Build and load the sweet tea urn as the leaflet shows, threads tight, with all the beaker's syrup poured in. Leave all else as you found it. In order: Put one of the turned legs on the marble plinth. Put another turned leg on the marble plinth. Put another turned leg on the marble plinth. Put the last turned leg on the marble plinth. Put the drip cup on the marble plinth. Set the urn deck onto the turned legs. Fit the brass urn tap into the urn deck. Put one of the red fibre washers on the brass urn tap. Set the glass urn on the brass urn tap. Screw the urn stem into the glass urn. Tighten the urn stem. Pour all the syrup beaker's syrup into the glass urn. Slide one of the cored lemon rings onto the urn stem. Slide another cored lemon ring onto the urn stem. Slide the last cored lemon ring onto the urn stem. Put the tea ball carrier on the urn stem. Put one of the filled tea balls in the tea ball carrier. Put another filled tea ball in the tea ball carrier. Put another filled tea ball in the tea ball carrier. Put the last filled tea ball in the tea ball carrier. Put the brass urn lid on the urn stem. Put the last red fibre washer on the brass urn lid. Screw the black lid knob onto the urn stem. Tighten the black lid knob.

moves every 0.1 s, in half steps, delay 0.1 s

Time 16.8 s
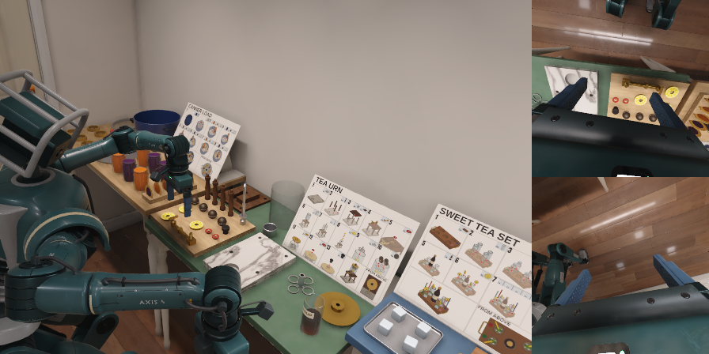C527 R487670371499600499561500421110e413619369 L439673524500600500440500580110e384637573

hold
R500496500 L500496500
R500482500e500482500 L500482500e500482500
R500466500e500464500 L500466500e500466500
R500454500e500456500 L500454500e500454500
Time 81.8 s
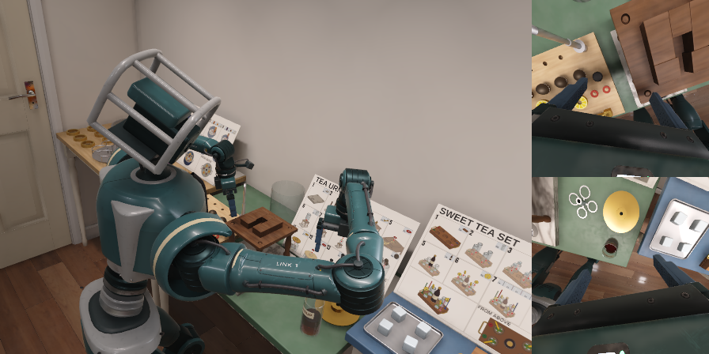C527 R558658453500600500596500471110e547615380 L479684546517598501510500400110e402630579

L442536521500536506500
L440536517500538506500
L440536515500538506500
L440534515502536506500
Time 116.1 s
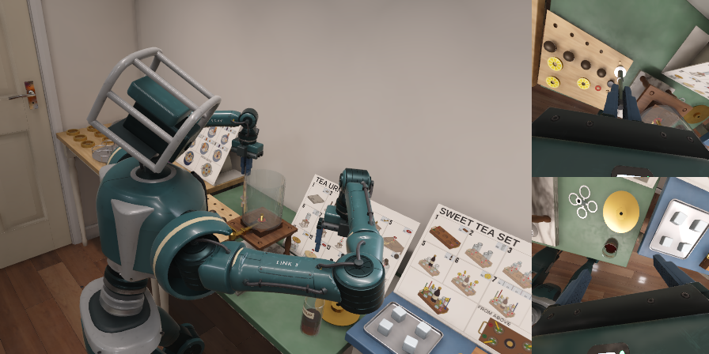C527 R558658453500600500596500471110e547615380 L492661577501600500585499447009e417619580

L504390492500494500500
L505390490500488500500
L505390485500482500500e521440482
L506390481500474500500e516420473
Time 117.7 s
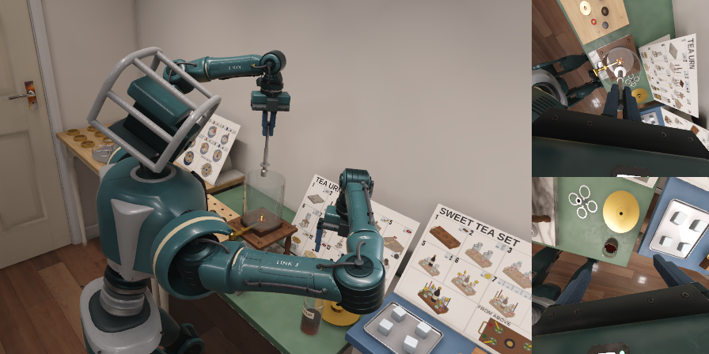C527 R558658453500600500596500471110e547615380 L508608529500600501599499516009e437572552

L508602480498490501500e511526524
L502604495e512534532
L500588500
L500564500
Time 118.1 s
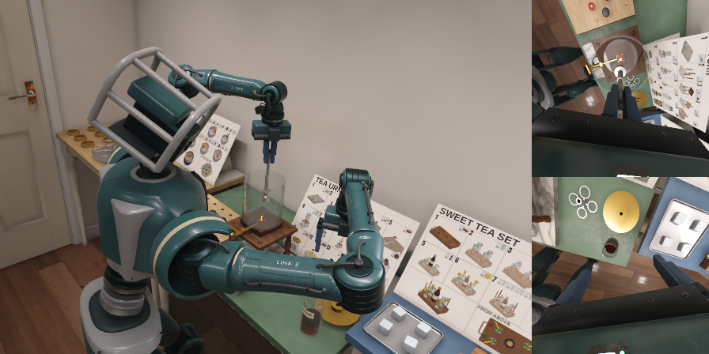C527 R558658453500600500596500471110e547615380 L509631525500600500597500523009e441578556

L500534500
hold
hold
hold
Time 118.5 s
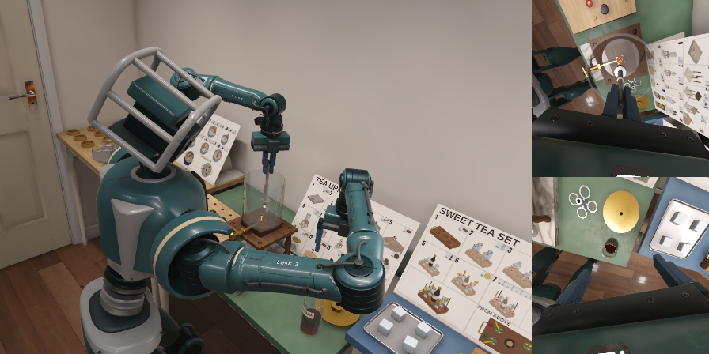C527 R558658453500600500596500471110e547615380 L509636525500600500597500522009e441579557

hold
L495508510
L492516520
L492520520
L494520513
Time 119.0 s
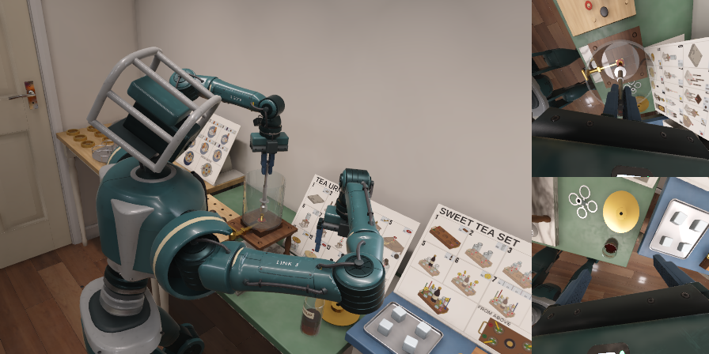C527 R558658453500600500596500471110e547615380 L508638528501600500597499523009e440580558

L496520506
L499522503
L500526500
L500526500
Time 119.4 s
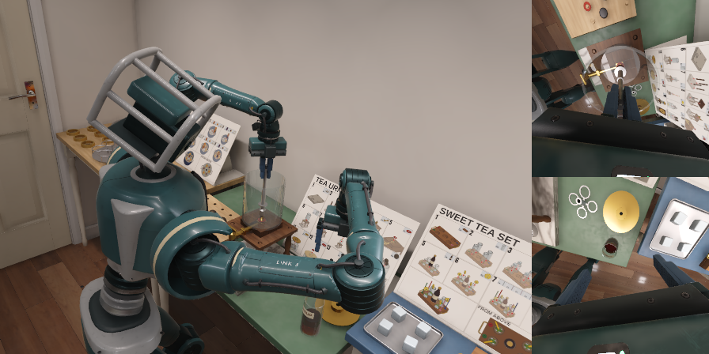C527 R558658453500600500596500471110e547615380 L508644529500600500597499522009e440582560

L500516500
hold
L500504500
hold
L500504500500506500500
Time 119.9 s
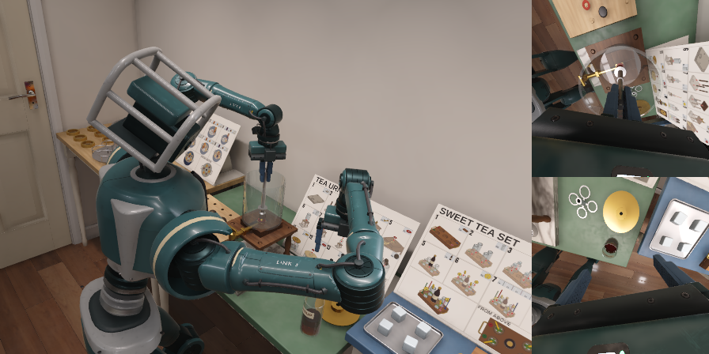C527 R558658453500600500596500471110e547615380 L508645529500600500597499522009e440583561

L500504500500544500500
L500504500500586500500
L500504500500608500500e503522514
L500504500500612500500
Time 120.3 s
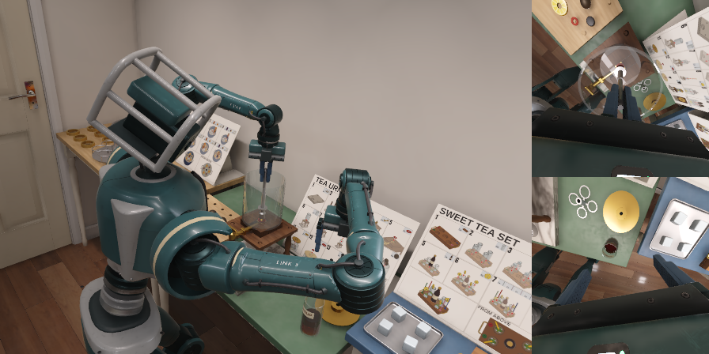C527 R558658453500600500596500471110e547615380 L508645529501600500598500481009e441585562

L500504500500612500500
L500504500500612500500
L500504500500612500500
L500504500500610500500e505520509
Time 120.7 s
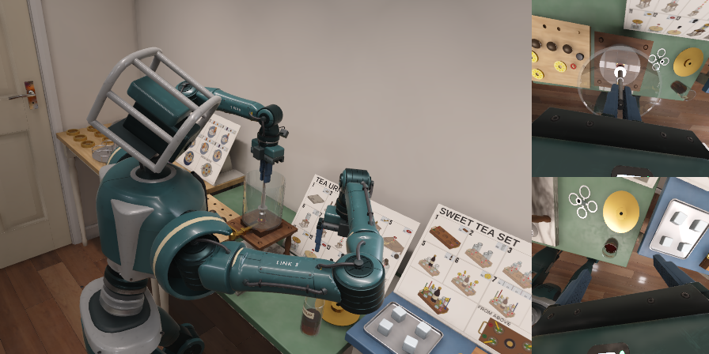C527 R558658453500600500596500471110e547615380 L508645529501600500544500410009e442592566

L500504500500610500500
L500504500500612500500
L500504500500612500500
L500504500500612500500e505518507
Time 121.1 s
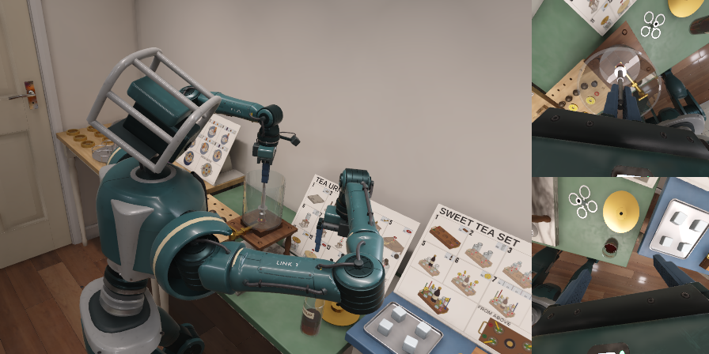C527 R558658453500600500596500471110e547615380 L508645529501600500475500403009e443595567

L500504500500612500500
L500504500500612500500
L501504502500612500500
L501504502500612500500e506516504
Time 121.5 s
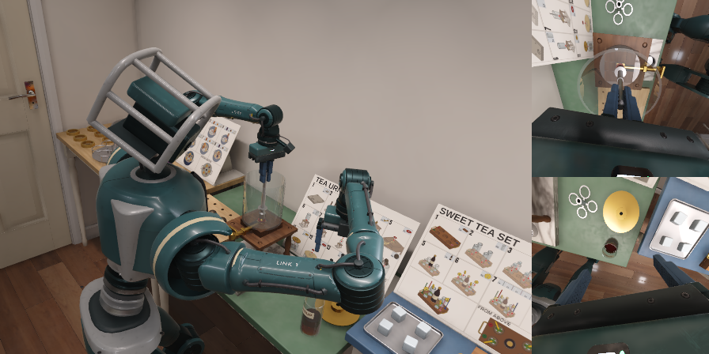C527 R558658453500600500596500471110e547615380 L508645529501600500408500462009e445601569

L500504500500612500500
L500504500502612499500
L501504502502612499500
L501504502500612500500e504518505
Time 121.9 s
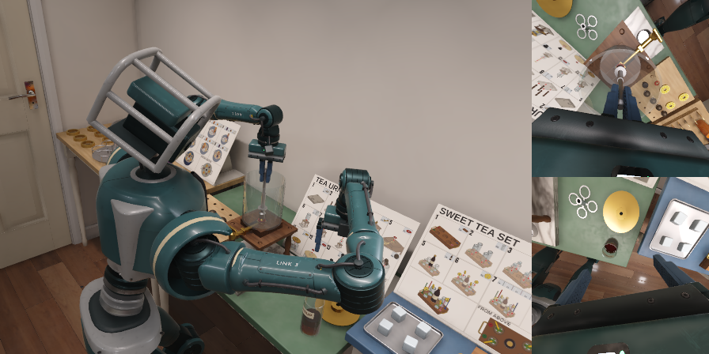C527 R558658453500600500596500471110e547615380 L508645529500600500409501541009e446604570

L501504502500612500500
L502504499502612499500
L502504499502612499500e507514502
L501504502500604500500
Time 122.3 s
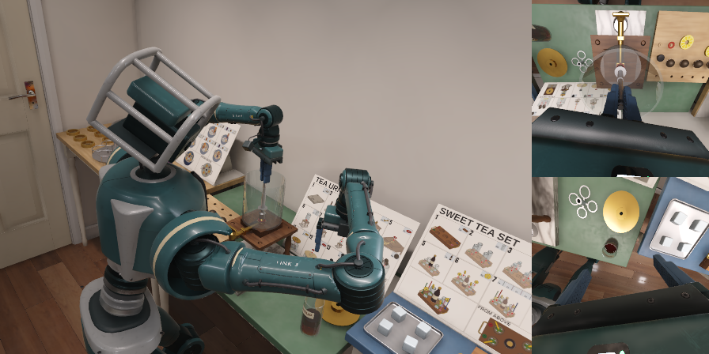C527 R558658453500600500596500471110e547615380 L508646529500600500458500591009e447607570

L501504502500566500500
hold
hold
hold
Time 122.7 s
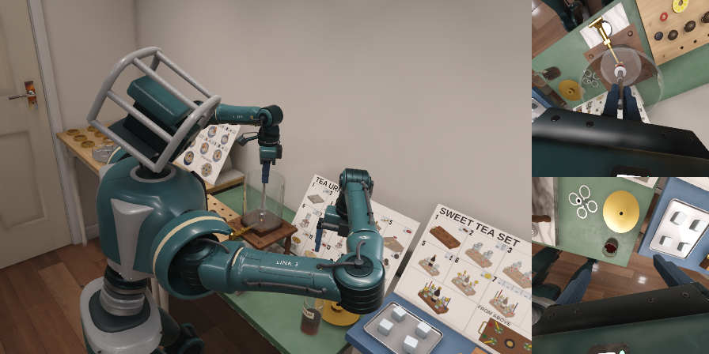C527 R558658453500600500596500471110e547615380 L508646529500600500496500600009e447609571

L502506499502502499515
hold
L500504500500500500500
hold
L500498500500476500500
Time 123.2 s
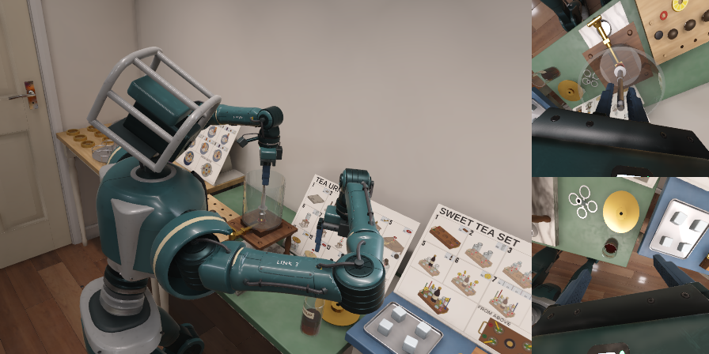C527 R558658453500600500596500471110e547615380 L508646529500600500496500600024e448609571

L500500500500432500500
L500500500500400500500e493484498
L500500500500390500500
L500498500499390498500
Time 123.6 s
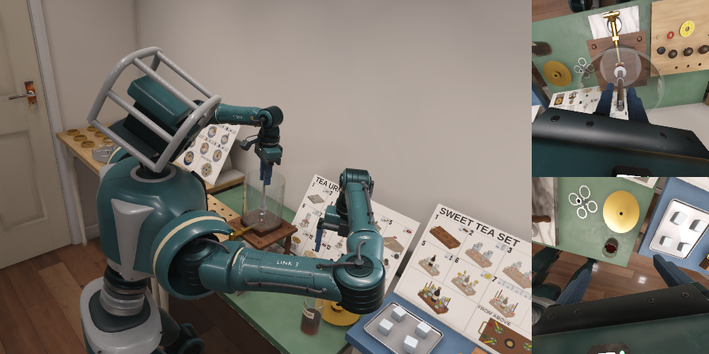C527 R558658453500600500596500471110e547615380 L508646529500600500446500584024e447606570

L500500500499390498500e492480496
L500500500500388500500
L500500500500388500500
L500500500500390500500
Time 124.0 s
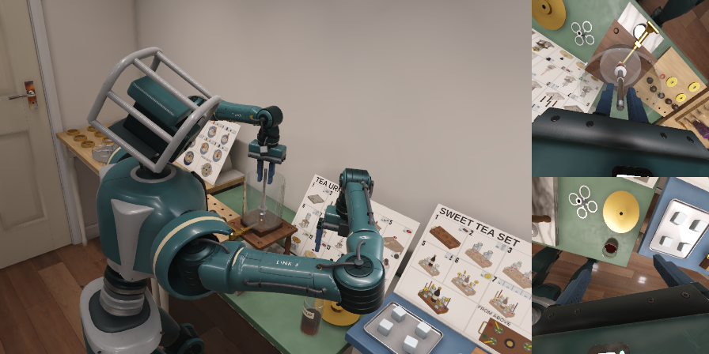C527 R558658453500600500596500471110e547615380 L508646529500600500404500528024e446603570

L500500500500390500500e492480496
L500500500499390498500
L500500500499388498500
L500500500500390500500e494480494
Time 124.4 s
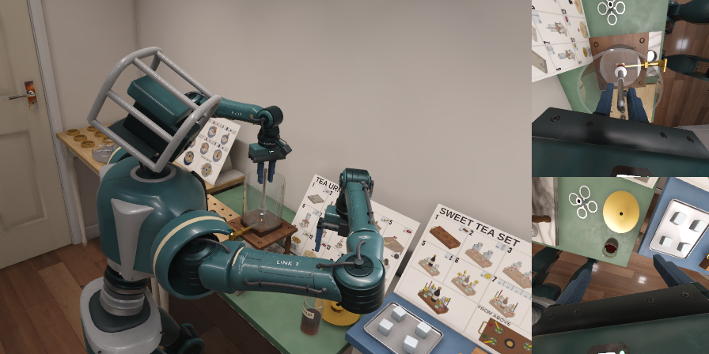C527 R558658453500600500596500471110e547615380 L508646529501600500414501449024e444600569

L500500500500388500500
L500500500500388500500
L500500500500390500500e493478492
L500500500500390500500
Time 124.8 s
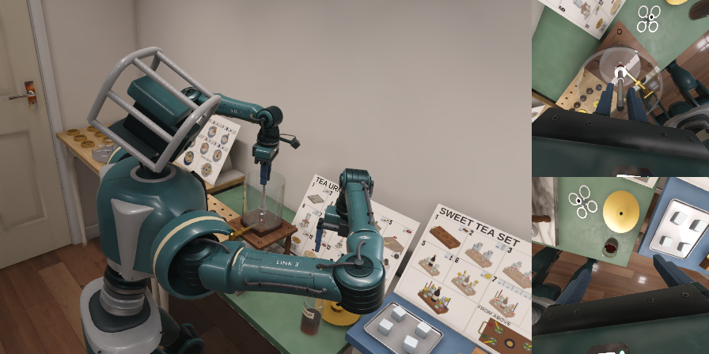C527 R558658453500600500596500471110e547615380 L508646529500600500489500401024e443594567

L500498500499388498500
L500500500499388498500
L500500500500390500500e493474488
L500500500500390500500
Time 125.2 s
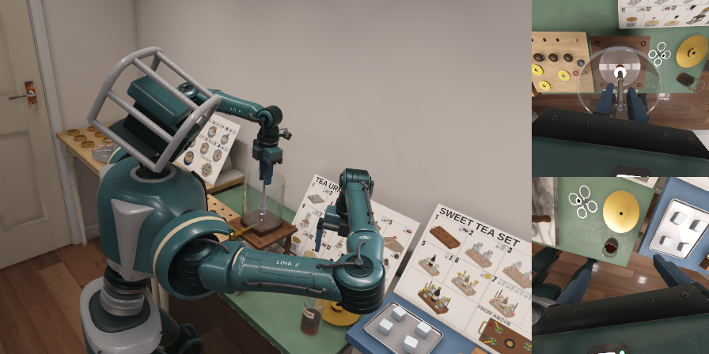C527 R558658453500600500596500471110e547615380 L508646529501600500558499419024e442591566

L500498500500388500500
L500500500500390500500
L500500500500390500500e494472483
L500500500500414500500
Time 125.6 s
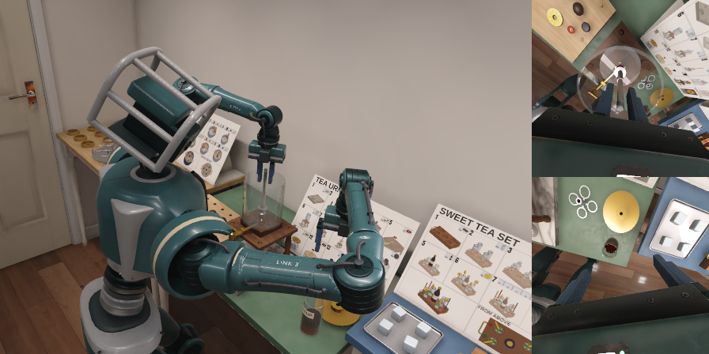C527 R558658453500600500596500471110e547615380 L508646529501600501600499497024e440584562

L500500500500456500500
hold
hold
hold
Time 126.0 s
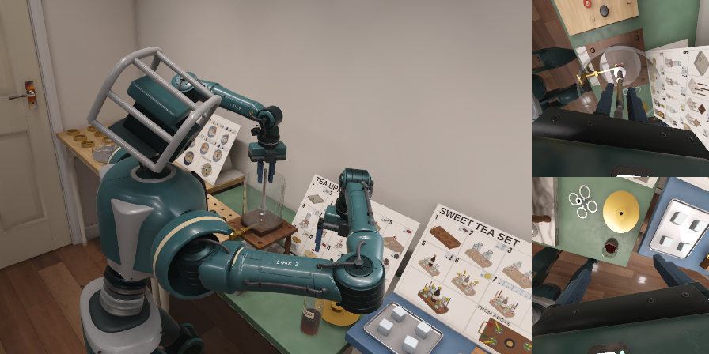C527 R558658453500600500596500471110e547615380 L508646529501600501596499526024e440583561

L500500500500502500476
L500500500
hold
hold
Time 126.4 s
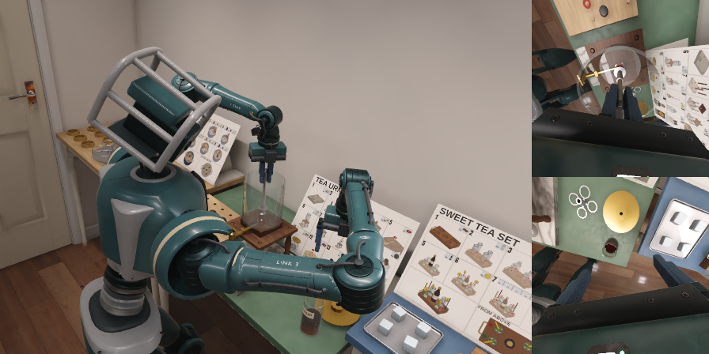C527 R558658453500600500596500471110e547615380 L508646529501600501597499526010e440583561

hold
hold
L500500500500524500500
L500500500500568500500
L500500500500598500500
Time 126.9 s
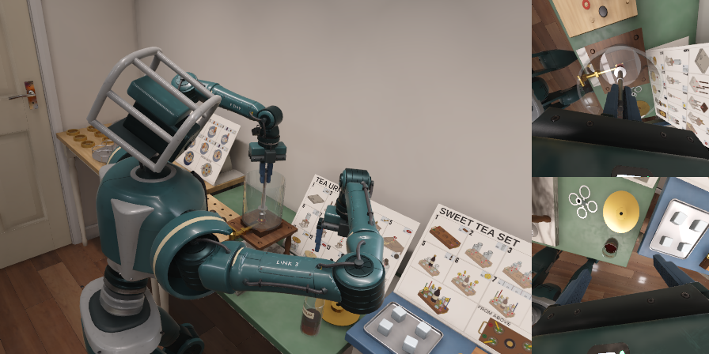C527 R558658453500600500596500471110e547615380 L508646529500600501598500519009e440584561

L500500500500610500500
L500500500500610500500e504520511
L500500500500610500500
L500500500500610500500
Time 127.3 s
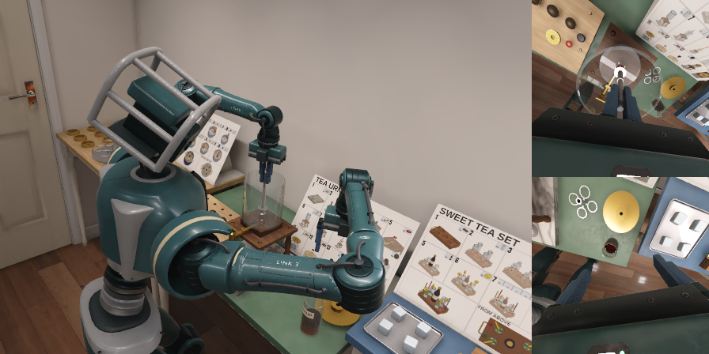C527 R558658453500600500596500471110e547615380 L508646529501600500578500437009e442590565

L500500500500612500500
L500500500500612500500
L500500500500612500500e505516507
L500500500500612500500
